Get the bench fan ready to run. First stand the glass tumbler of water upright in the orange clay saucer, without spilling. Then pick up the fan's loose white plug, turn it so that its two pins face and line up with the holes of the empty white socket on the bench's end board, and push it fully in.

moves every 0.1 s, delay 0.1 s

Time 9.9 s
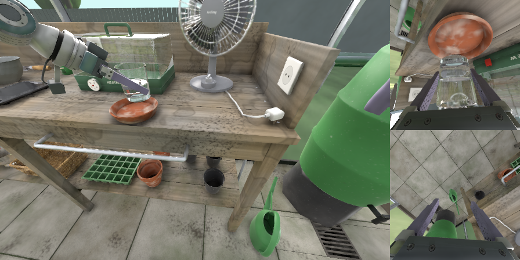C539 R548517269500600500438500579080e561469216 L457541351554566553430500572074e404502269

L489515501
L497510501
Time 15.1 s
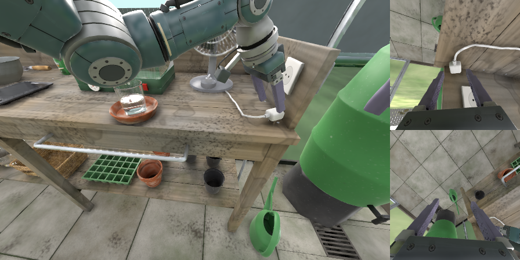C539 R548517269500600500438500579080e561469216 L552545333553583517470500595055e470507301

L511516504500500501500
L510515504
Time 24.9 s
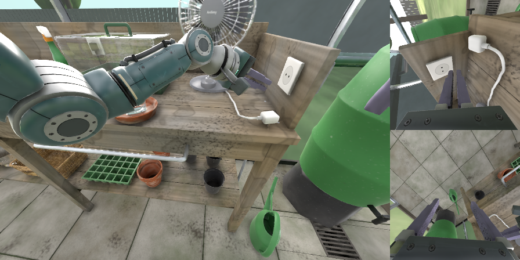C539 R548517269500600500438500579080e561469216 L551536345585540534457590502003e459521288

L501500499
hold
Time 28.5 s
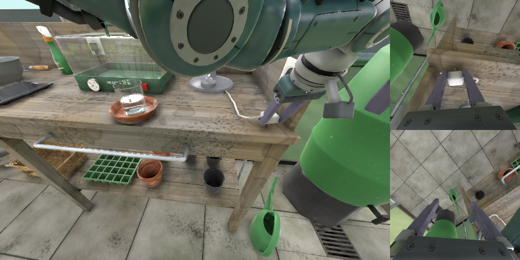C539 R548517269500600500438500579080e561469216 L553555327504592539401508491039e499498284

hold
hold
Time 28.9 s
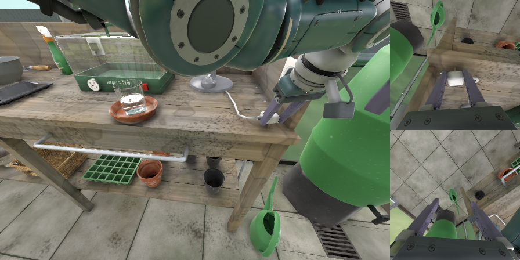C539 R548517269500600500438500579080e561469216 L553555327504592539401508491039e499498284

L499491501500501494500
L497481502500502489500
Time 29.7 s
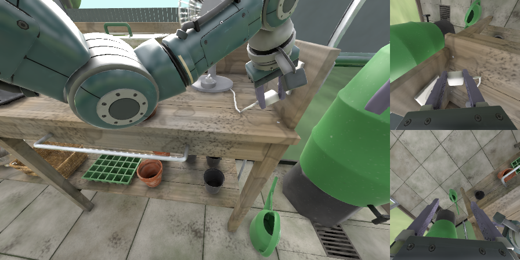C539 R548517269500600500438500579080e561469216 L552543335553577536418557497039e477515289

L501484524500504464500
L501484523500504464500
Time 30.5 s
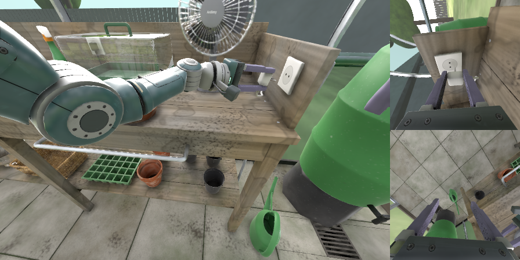C539 R548517269500600500438500579080e561469216 L554533349596510528490599500039e464520287

L503496503500501492500
L501498502500500496500
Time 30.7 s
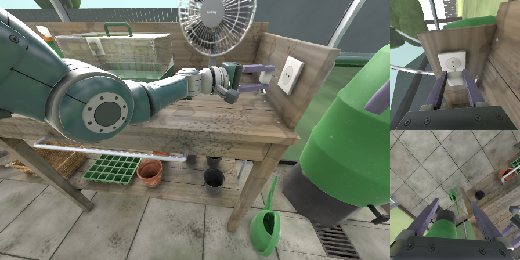C539 R548517269500600500438500579080e561469216 L554532350596501527499600500039e468519287

L501499500
hold
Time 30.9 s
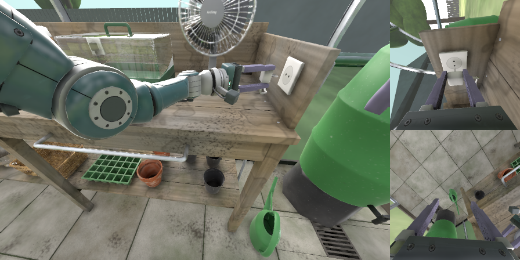C539 R548517269500600500438500579080e561469216 L555532351596500527501600500039e469519288

hold
hold
hold
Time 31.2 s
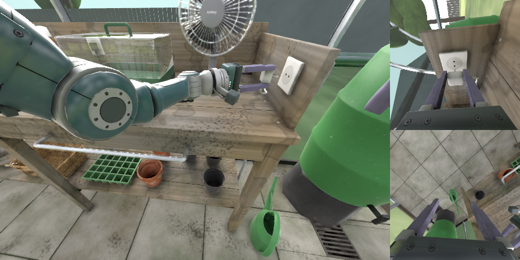C539 R548517269500600500438500579080e561469216 L555532350596500527500600500039e469519288

L505499500501500499500
L511498498
L514498498
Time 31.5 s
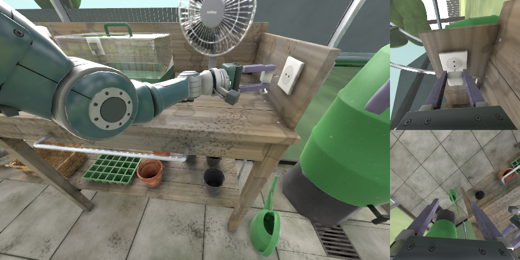C539 R548517269500600500438500579080e561469216 L555532350596499527501600500039e470518288

L512499498
L510500499
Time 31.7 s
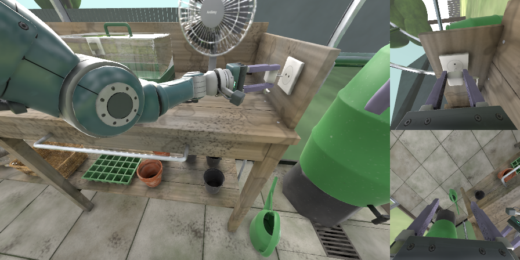C539 R548517269500600500438500579080e561469216 L558531350596498527501600501039e472518288

L508500499
L508500500
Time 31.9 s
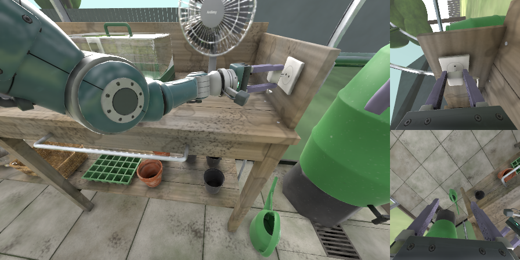C539 R548517269500600500438500579080e561469216 L560531349596499527501600501039e474517288

L508500499
L510499499500501500500
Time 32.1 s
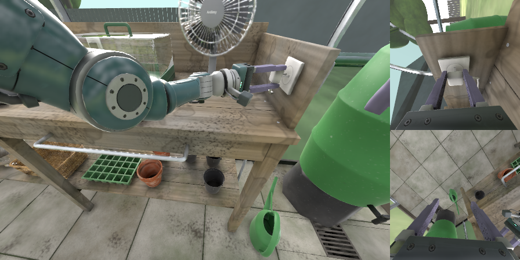C539 R548517269500600500438500579080e561469216 L562531349596499527501600501039e475516288

L511499498
L514499497500502499500
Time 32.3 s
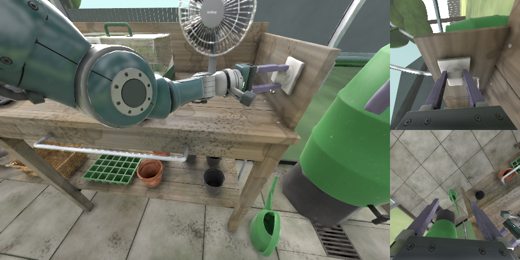C539 R548517269500600500438500579080e561469216 L563531349596499527501600500039e477515289

L516498495500502499500
L516497495501503499500
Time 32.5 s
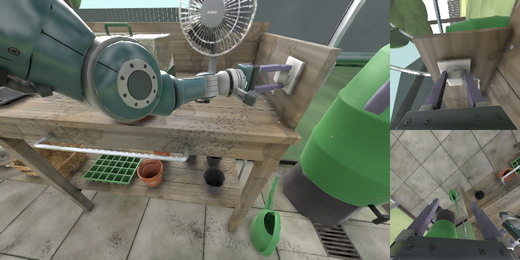C539 R548517269500600500438500579080e561469216 L565531349596498526502600500039e479513290

L518496493501503499500
L517496493
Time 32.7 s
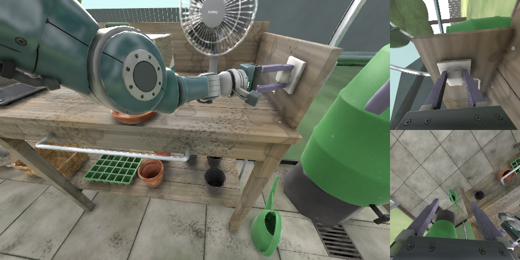C539 R548517269500600500438500579080e562469216 L567531349597498526502600500039e481511291

L514496494
L510497496
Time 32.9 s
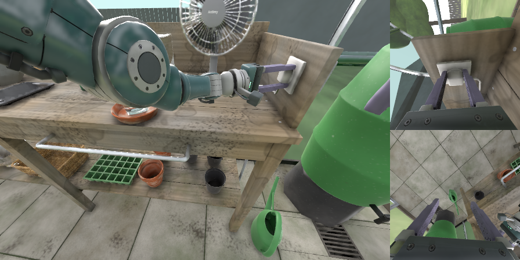C539 R548517269500600500438500579080e562469216 L567531349597498526502600500039e481511291

L506498497501501500500
L502499499501499501500
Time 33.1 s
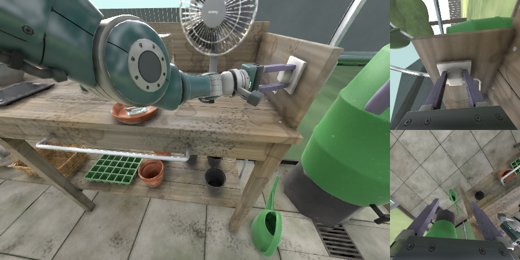C539 R548517269500600500438500579080e562469216 L567531349597498525502600500039e481510292

L498500500
L497500501501499500500
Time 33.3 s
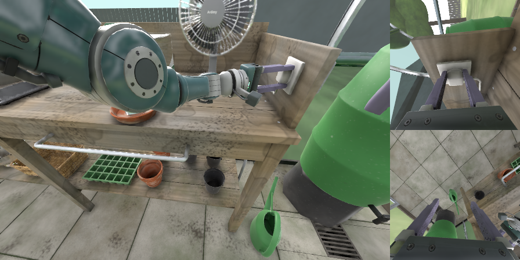C539 R548517269500600500438500579080e561469216 L566531349597498526502600500039e479512290

hold
hold
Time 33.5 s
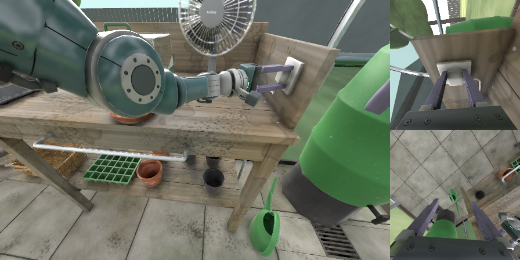C539 R548517269500600500438500579080e561469216 L566531349596499526501600500039e479513290

L499500500500500500500
hold
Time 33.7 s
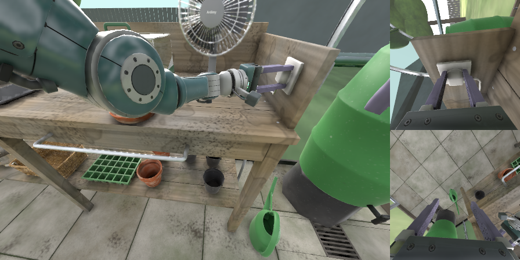C539 R548517269500600500438500579080e561469216 L566531349596499526501600500039e479513290

hold
hold
L499500500500500500515
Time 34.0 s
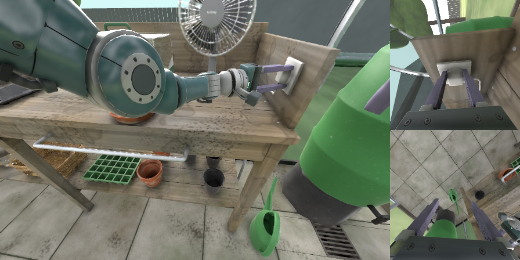C539 R548517269500600500438500578080e561469216 L566531349596499526501600500039e479513290

hold
hold
hold
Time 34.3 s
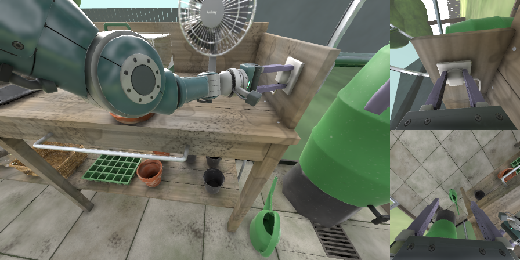C539 R548517269500600500438500579080e561469216 L566531349596499526501600500041e479513290

hold
hold
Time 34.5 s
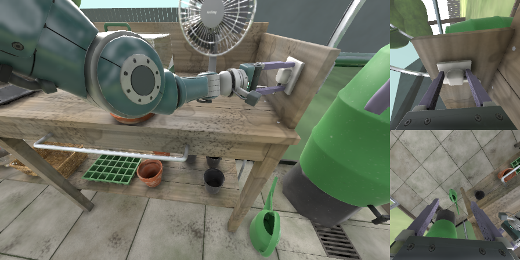C539 R548517269500600500438500579080e561469216 L566531349596499526501600500054e479513290

hold
L494501499501499500500
L485501497501499500526
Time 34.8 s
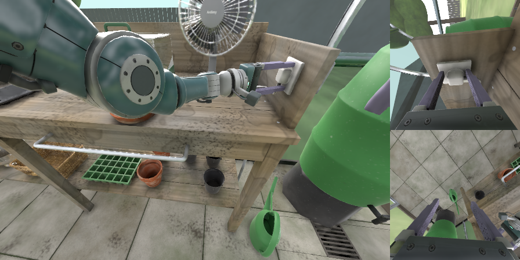C539 R548517269500600500438500579080e561469216 L566531349596499526501600500054e479513290

L475501494
L468500493
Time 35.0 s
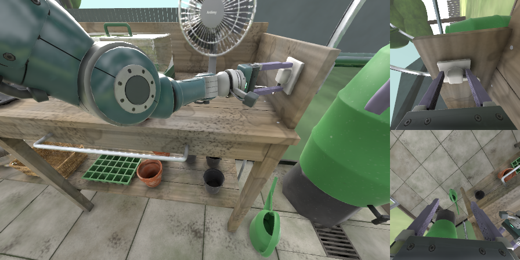C539 R548517269500600500438500579080e561469216 L563531348596499527501600501054e476516288

L464500492
L461500492
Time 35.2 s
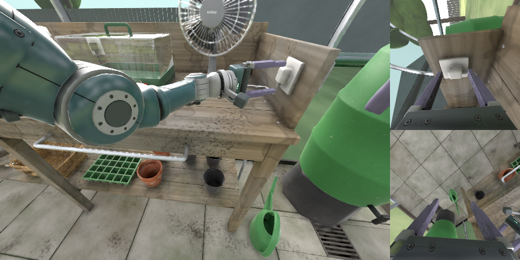C539 R548517269500600500438500579080e561469216 L557531347596499527501600501068e470520285

L464500492
L470500494
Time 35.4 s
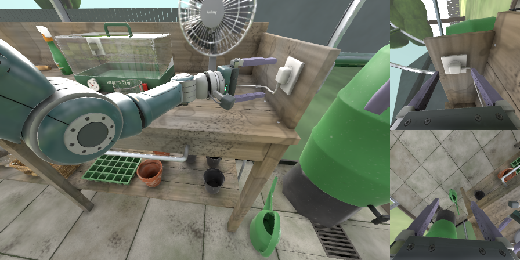C539 R548517269500600500438500579080e561469216 L549532345596499527501600501080e463523282

L477500496
L483500497
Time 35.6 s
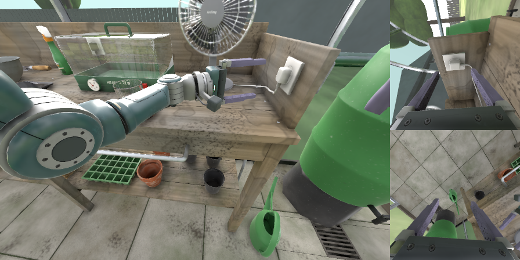C539 R548517269500600500438500579080e561469216 L543532344596499527501600501080e458525279

L490500498
L496500499
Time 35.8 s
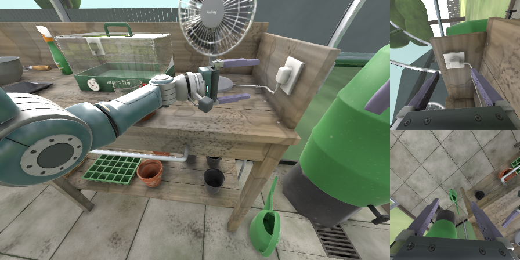C539 R548517269500600500438500579080e561469216 L539532343596499527501600501080e455526278

hold
hold
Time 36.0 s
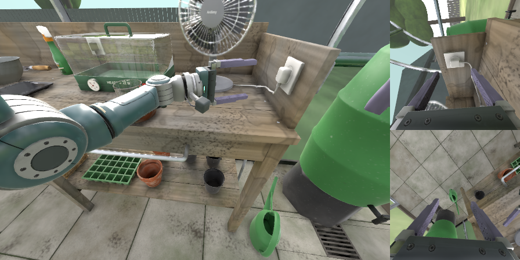C539 R548517269500600500438500579080e561469216 L538532343596499527501600501080e455526278

hold
hold
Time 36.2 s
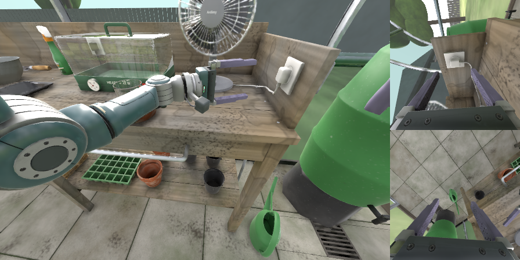C539 R548517269500600500438500579080e561469216 L538532343596499527501600501080e455526278

hold
hold
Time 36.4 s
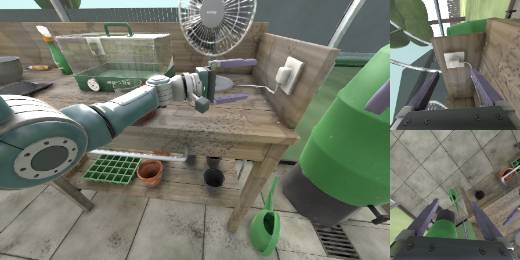C539 R548517269500600500438500579080e561469216 L538532343596499527501600501080e455526278

hold
hold
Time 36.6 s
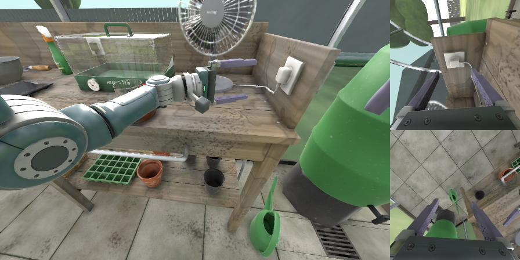C539 R548517269500600500438500579080e561469216 L538532343596499527501600501080e455526278

done
